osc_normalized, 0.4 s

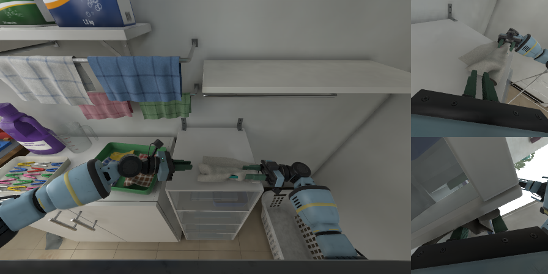R 464 -169 912, 0 100 3, -96 -1 28, 41. L 483 70 933, 30 -86 -42, -92 -37 12, 13. Base. Head 0 43. Camera 153 0 1397, 73 0 -68, 0 -100 0

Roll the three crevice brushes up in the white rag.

[-0.016, 0.001, -0.049, 0.008, -0.301, -0.012, 0.41, 0.000, 0.000, 0.000, 0.000, 0.000, 0.000, 0.77, 0.000, 0.000, 0.000, 0.000, 0.000]
